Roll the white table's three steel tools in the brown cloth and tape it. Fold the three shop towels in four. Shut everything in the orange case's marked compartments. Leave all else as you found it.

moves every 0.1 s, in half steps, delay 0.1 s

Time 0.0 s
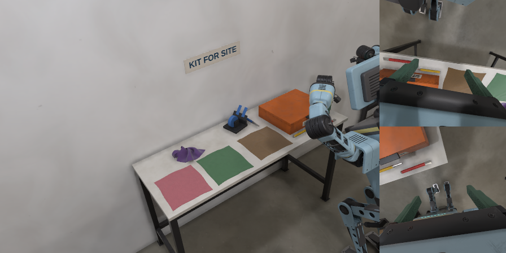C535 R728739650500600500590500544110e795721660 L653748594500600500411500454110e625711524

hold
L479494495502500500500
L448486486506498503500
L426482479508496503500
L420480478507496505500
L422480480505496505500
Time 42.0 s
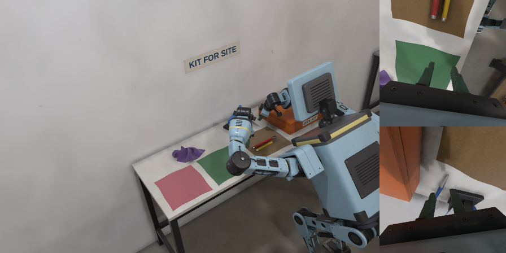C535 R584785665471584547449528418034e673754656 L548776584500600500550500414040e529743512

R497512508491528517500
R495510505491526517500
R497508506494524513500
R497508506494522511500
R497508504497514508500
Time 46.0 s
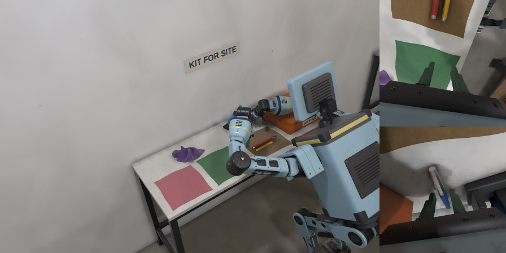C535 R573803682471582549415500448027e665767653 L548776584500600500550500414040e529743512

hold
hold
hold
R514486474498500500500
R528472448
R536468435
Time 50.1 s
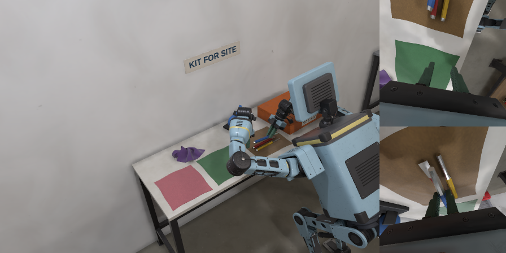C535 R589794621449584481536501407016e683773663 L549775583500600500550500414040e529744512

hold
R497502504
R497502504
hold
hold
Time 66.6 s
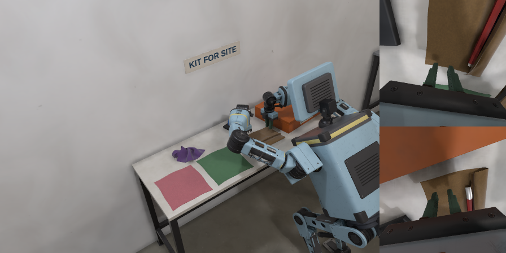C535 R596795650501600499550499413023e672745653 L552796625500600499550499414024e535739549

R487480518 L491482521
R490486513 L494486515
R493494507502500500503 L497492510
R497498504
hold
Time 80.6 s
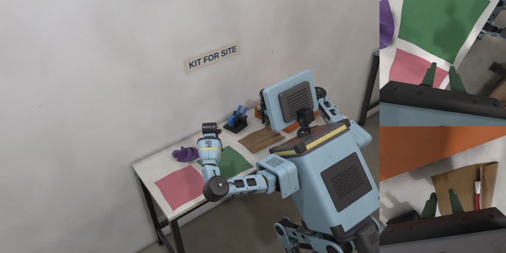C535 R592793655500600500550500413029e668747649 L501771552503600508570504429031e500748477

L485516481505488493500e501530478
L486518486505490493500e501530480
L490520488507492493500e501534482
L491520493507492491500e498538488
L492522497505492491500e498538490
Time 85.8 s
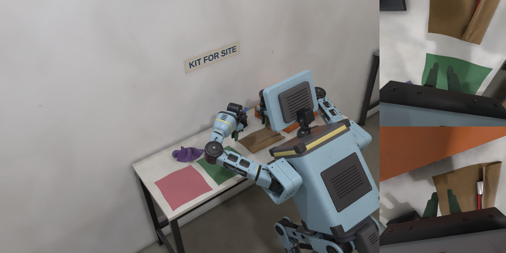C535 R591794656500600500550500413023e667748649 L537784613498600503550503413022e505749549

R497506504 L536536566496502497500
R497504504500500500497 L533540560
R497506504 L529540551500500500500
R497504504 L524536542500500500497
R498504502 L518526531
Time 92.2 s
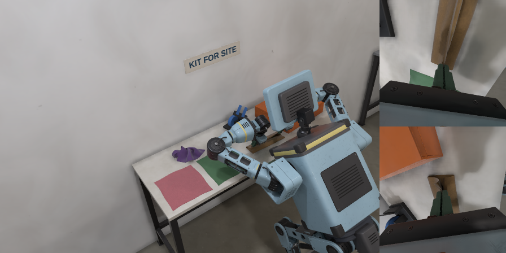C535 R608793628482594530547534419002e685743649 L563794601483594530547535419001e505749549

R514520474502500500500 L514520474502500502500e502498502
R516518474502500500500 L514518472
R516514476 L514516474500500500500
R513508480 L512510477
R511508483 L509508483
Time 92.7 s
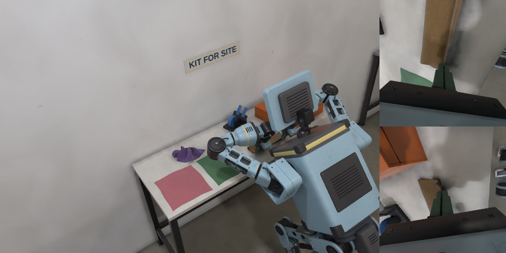C535 R612798621481593532546537420002e684744649 L567799594481593532546537420001e506748550

R505506491 L505504491
R503502496 L501502496
hold
hold
L500500500
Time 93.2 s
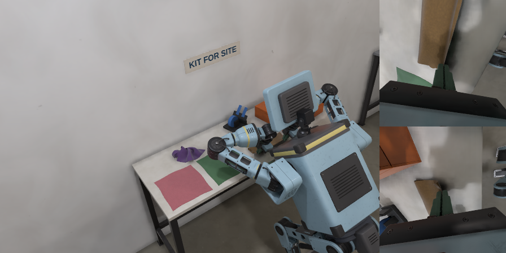C535 R614799619481593532546537420002e684744649 L568800592482593532546537419001e506749550

hold
R500506502496500497500 L500506500496500499500
R500512502493500495500 L498512500492500497500
R500514502491500495500 L498514502491500495500
R500512500489500494506 L498512502491500495514
R500510500487500492500 L500510500487500494507
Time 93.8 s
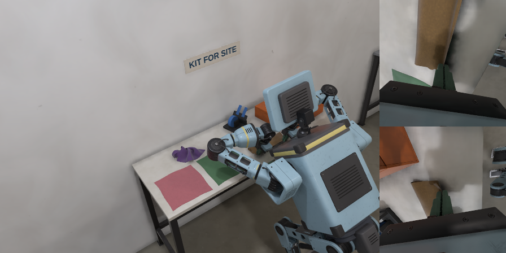C535 R613802619485596526548530417006e684746650 L568802592485595526548530417004e505751550

R500506500485500492507 L500506498485500492509
R500504498483500491500e504506503 L500504498483500489500
R500504498483500491500 L500504498483500491500
R500504498483500491500 L502504498483500491500
R503504496485500492500 L502504498485500492500
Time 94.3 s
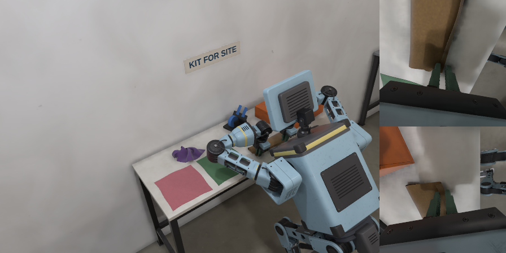C535 R614803619492599513550515414013e684748651 L568804592492599513549515414013e504753550

R503502496487500492500 L503504496485500492500
R503502494487500492500 L503504494487500494500
R503502494491500495500 L503502494491500495500
R503502492494500497500 L503500492494500497500
R503502492496500497500 L503500490496500497500
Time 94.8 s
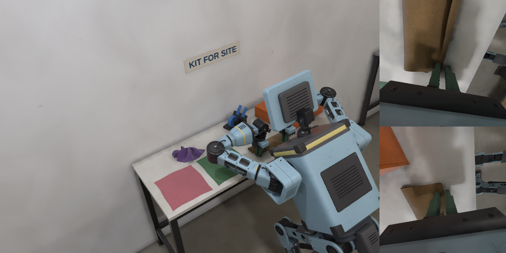C535 R614804618499600502550502413013e684751652 L569804591499600502550502413013e504756551

R505502491496500497500 L505502491
R508500489 L508502489498500500500
R510502485 L508502487
R511502483 L509502483
R509502483 L509502483
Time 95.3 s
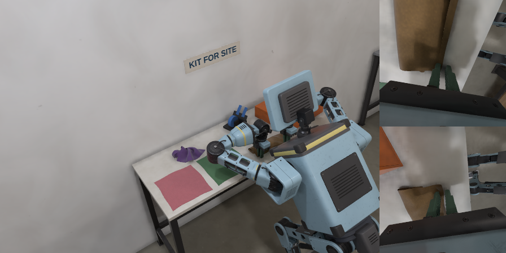C535 R616804614500600500550500413013e684751652 L571804587499600500550500413013e504756551

R509502483 L509502483e500492498
R511502483 L509502483
R511502483 L509502483
R508500485500500500504 L509500483500500500504
R506492487 L508492487
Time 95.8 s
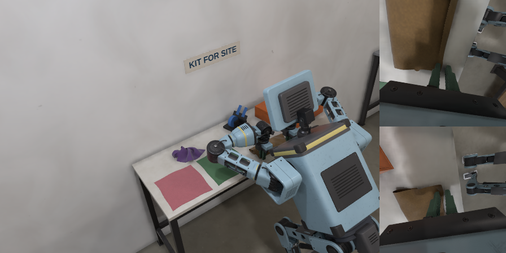C535 R619804610500600500550500413017e684750651 L573804583499600500550500413017e505754551

R505484491498500500503e501484494 L505484491500500500503
R503478494 L503480492
R503480496500500500500 L503480494
R501488496
R500496498 L500496500
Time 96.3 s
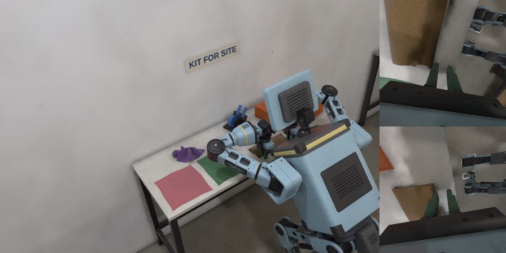C535 R620799608500600500550500414020e684747650 L574800581499600500550501413020e505752551

L500500500
hold
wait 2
R487484504500486500507 L490490498
R473468506500470500514 L480480497500500500497
R467462505500464500500 L474476496
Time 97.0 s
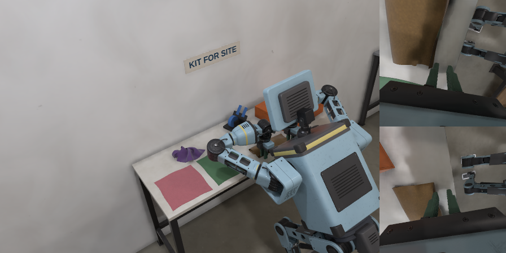C535 R618797609500600500556500417029e682746650 L573799581499600500550500413020e504751548

R469470505500466500504 L474478496
R469480505500466500500 L472478498
R469490505500466500504 L472478496498500500500
R469496503500466500500e474500498 L470480495
R471500504500466500503 L468480495
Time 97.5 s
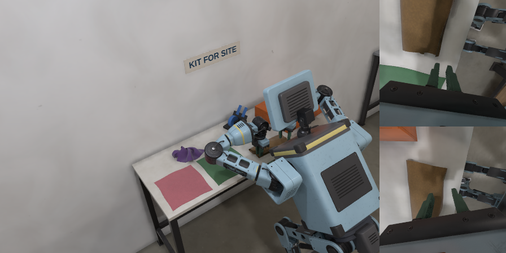C535 R610791610500600500578500437042e675746650 L567793580500600500550500413017e501751543

R471500502500468500500 L466480495e487492466
R471502504500468502503 L464480495
R471502504500466502500 L462482494
R471502504500466500504 L460482494
R469502501500466500500 L458482494
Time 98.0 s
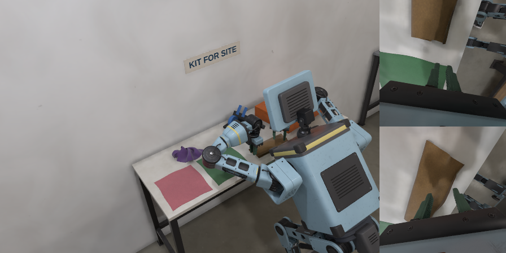C535 R602791611500600500594500467052e667748649 L557787578500600500550500413017e497750532

R469502501500468500503 L457482493
R471504502500468500500 L458484494
R471504504500466500503 L458484494
R473508504500464502500e479504495 L458484494
R473510502500464502504e480508497 L458484494
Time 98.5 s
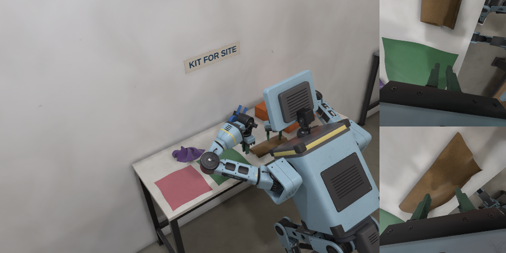C535 R594792611501600500600499498058e659750648 L545783576500600500550500413017e494752524

R473510504500464500500e476510496 L460484494
R473512504500464500504 L462486494
R473512504500464500500 L466486495
R475512502500464500503 L470486495
R477512503502466502500 L478490497
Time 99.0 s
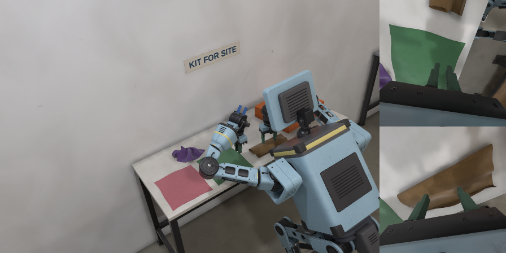C535 R587795612501600499595499532069e653754647 L535779575500600500550500413017e493753518

R479510503502470502500 L482494497
R486508502500480500500 L486496498
R492504501500488500500 L490496498
R496502501
L500498500
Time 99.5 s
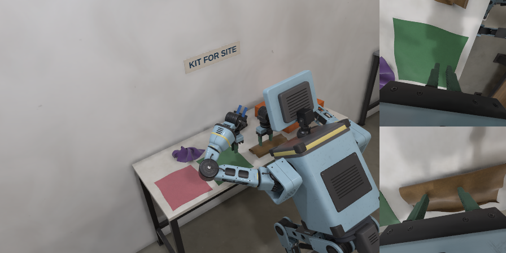C535 R583797612500600500586500550069e651756646 L531777574500600500550500413017e493753516

hold
hold
R503506496
R503512494
R503510496
hold
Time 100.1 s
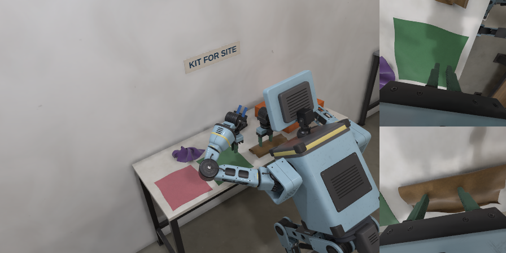C535 R583799612500600500586500550069e651757646 L531777574500600500550500413017e493753516

R500502500
hold
hold
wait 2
R500504500
R500506500
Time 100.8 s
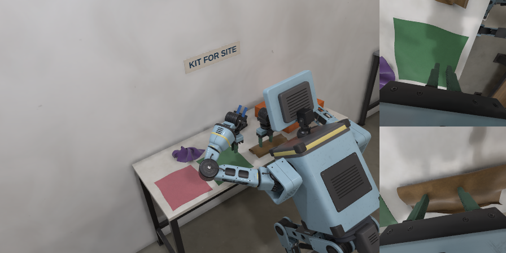C535 R583799612500600500586500550069e651757646 L531777574500600500550500413017e493753516

R500506500
R500508500
hold
R499506504
R497506508
R495506509 L498500500
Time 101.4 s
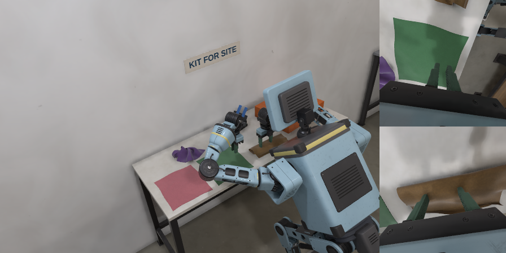C535 R583800612500600500586500550069e651757646 L531777574500600500550500413017e493753516

R494508511
R494508513
R494506513
R494506511
R494508511
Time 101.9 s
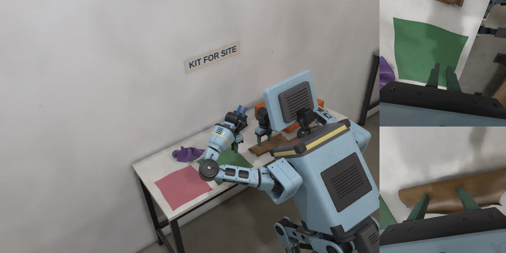C535 R581800615500600500586500550069e650757646 L531777574500600500550500413017e493753516

R494508511
R492506511
R492506511
R494508513
R494506513
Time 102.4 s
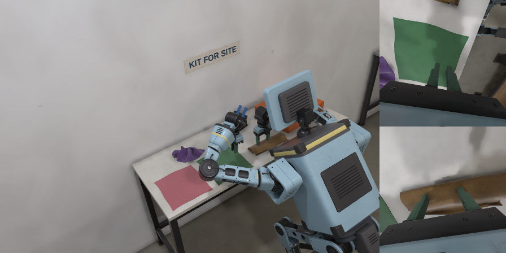C535 R580800617500600500586500550069e650758646 L531777574500600500550500413017e493753516

R494506511
R495506509
hold
hold
hold
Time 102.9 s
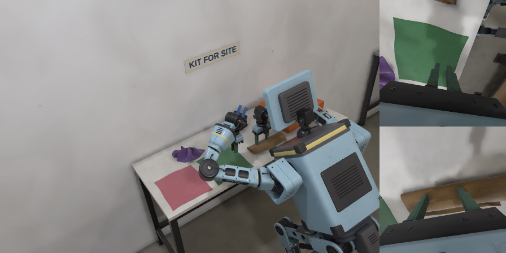C535 R578800619500600500586500550069e650758646 L531777574500600500550500413017e493753516

hold
R500506500
R503504496
R505502491
R508502489498500500500
R508502487
R506502487
R506502487
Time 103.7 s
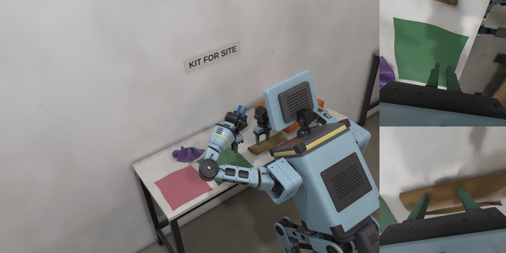C535 R580800617500600500586500550069e650758646 L531777574500600500550500413017e493753516

R508502487
R508502487
R508502487
R506502489
R506502489
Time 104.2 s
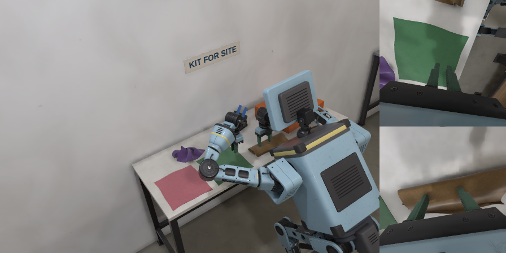C535 R582800614500600500586500550069e650758646 L531777574500600500550500413017e493753516

R506502487
R505502491
hold
hold
hold
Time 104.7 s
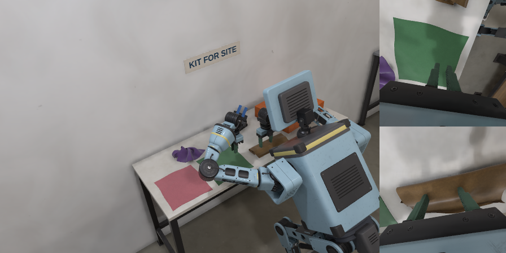C535 R583800612500600500586500550069e651758646 L531777574500600500550500413017e493753516

hold
R500492500500508500503
R500482500500518500500
R500476500500522500500
R500478500500524500500
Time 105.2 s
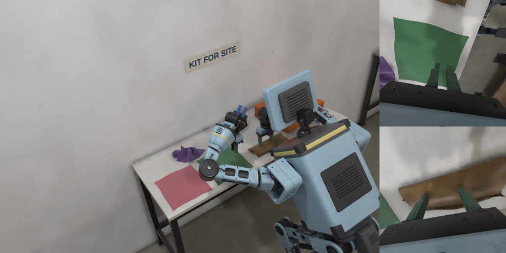C535 R583797612500600500591500541072e651756646 L531777574500600500550500413017e493753516

R500484502500528500500
R501492504500530500500
R501496504500532500500
R502498502500534500500
R502498502500534500500
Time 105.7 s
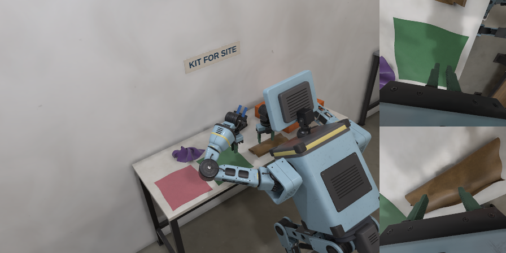C535 R583794612500600500599500513072e651754646 L531777574500600500550500413017e493753516

R504498503500534500500
R503498505500534498500
R501500504500534498500
R502500502500534500500e506490501
R502498502500534500500
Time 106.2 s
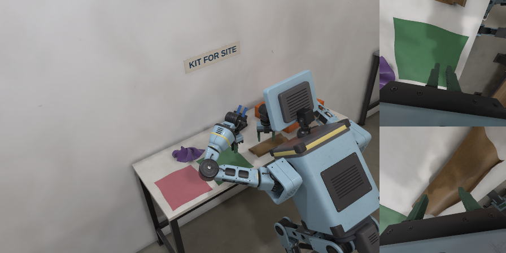C535 R584794613500600500598500481072e652752646 L531777574500600500550500413017e493753516

R501498504500534500500
R501500504500534500503
R502498502500534500500
R502498502500534500500
R502498502500534500500
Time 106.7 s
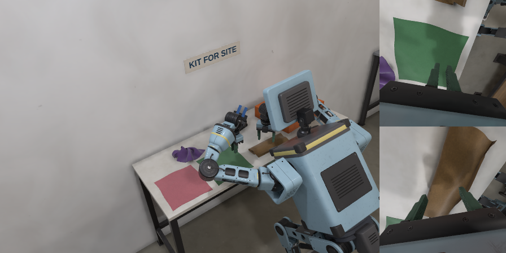C535 R584794614500600500589500454075e653750646 L531777574500600500550500413017e493753516

R503500505500534500500
R503500505500534500500
R502498502500534500500
R502498502500534500500e505484497
R501498504500534500500
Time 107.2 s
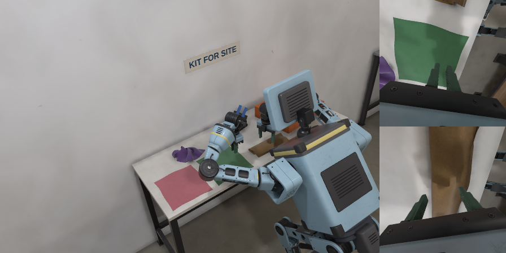C535 R585793615500600500567500426075e655748646 L531777574500600500550500413017e493753516

R501498504500530500500
R502498502500526500500
R502500500500518500500
R500500500500510500500
hold
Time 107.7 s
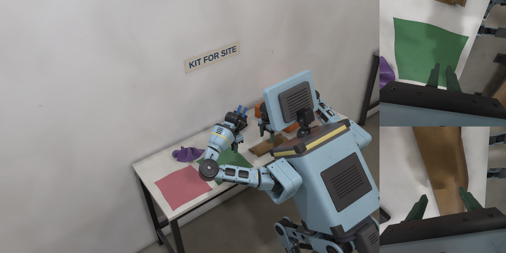C535 R585793615500600499550500414075e656746645 L531777574500600500550500413017e493753516

R500500500500502500500
R500500500
hold
R500502500
R500512502
R502524502
R502528502
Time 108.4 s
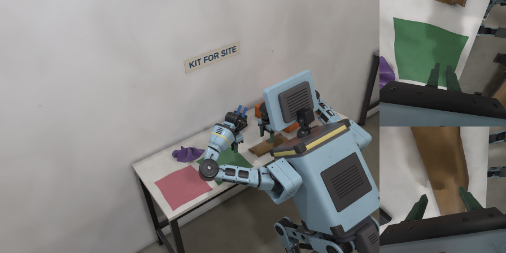C535 R585794616500600500549500413075e656747646 L531777574500600500550500413017e493753516

R502528502
R500522502
R500516502500500500497
R500512500
R500514500
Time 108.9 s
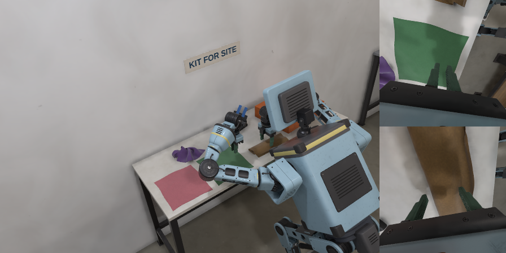C535 R585801616500600499550500413072e656751647 L531777574500600500550500413017e493753516

R500514500
R500512500500500500495
R500508502
R500502502500500500495
R500500502
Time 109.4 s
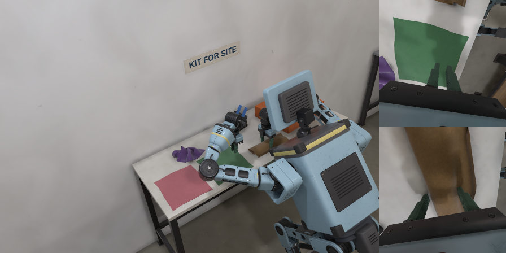C535 R585804616500600500550500413062e656752647 L531777574500600500550500413017e493753516

R500500502500500500494
R500500502
R500500502
R498500502500500500493
hold
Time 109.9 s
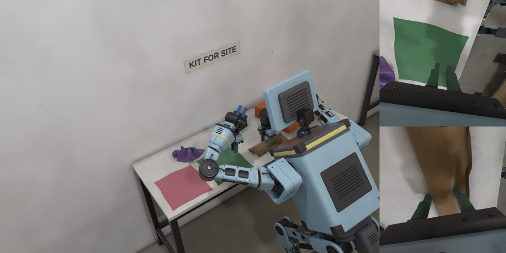C535 R585803617500600499550500413056e656752647 L531777574500600500550500413017e493753516

hold
R500500502502500500495
hold
R500500500500500500500
R500500500500500500490
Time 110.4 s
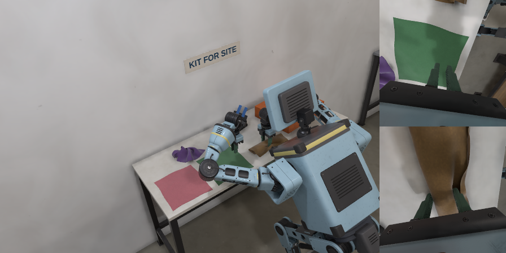C535 R585803617500600500550500413048e656752647 L531777574500600500550500413017e493753516

R500500502500500500490
R500500500500500500490
R500500500500500500490
R500500500500500500490
R500500500500500500490
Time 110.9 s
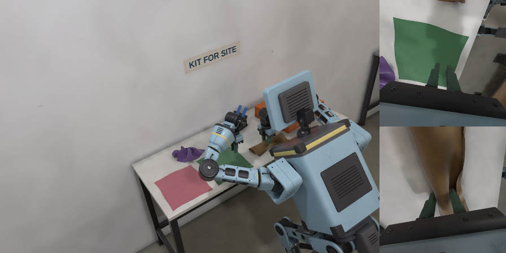C535 R585803617500600499550499413033e656752647 L531777574500600500550500413017e493753516

R500500500500500500490
hold
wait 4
R500494498492500497500 L508500499504500503505
R501488496485500492500 L514500500507500505510e503488496
R503486496481500489500 L518500499509500505500
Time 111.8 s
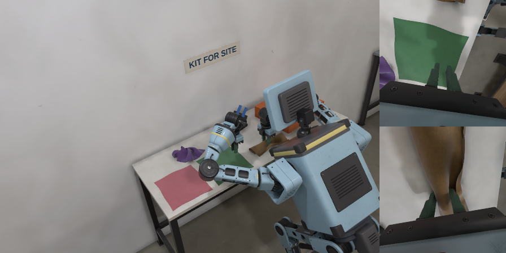C535 R585803617502600496550495413032e655753647 L532777574499600502550502413027e493753515

R503484496481500491500 L519500497509500505506
R501488494481500491500 L518500499509500505500
R501488494481500491500 L516498500511500506506
R503484494481500489500 L516498498511500506500
R503484496483500489500 L519500497510500503505
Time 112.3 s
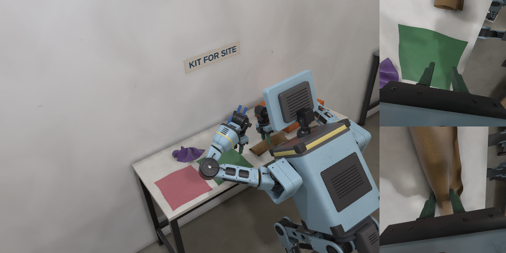C535 R586801616511597480548477415032e653756647 L537777574494599510550512414039e493751515

R503488494481500491500 L520500499509502505500
R503490494481500491500 L520502501509500505504
R503490494481500489500 L522502501511500506500
R503490494479500489500 L522502501511500506504
R503492492477500488500e488508496 L526502504511500506500
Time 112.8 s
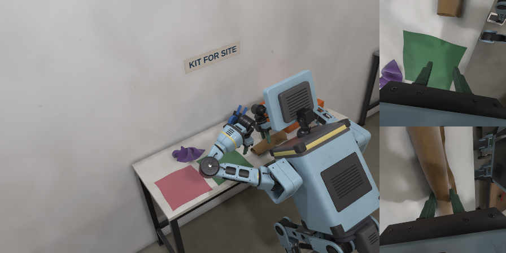C535 R587799614522590462544456422032e650760646 L542777574488597520548524416052e494749517

R503492492477500488500e488504496 L529504507511500506503
R505492493479498489500e488506496 L529504507511500506500
R503490494479500489500e491500495 L529504507511500506500
R503490494479500489500e489502494 L529504508510502503500
R503492492477500488500e491502495 L527506508510502503504
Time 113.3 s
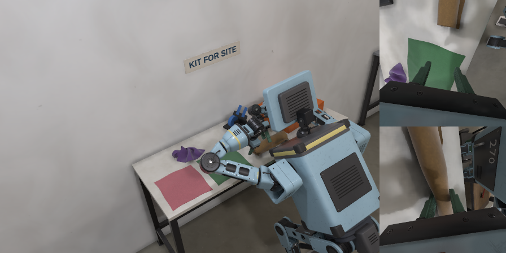C535 R588797612531578445538437432032e647761645 L550778576482594530547535419055e496745523

R503494492477500488500 L523508508510500503500
R503488494479500489500 L525504506510500503500
R503490496481500489500 L519504505506500503500
R503490496483500491500 L512502504504500503500
R503494496487500494500 L508502503
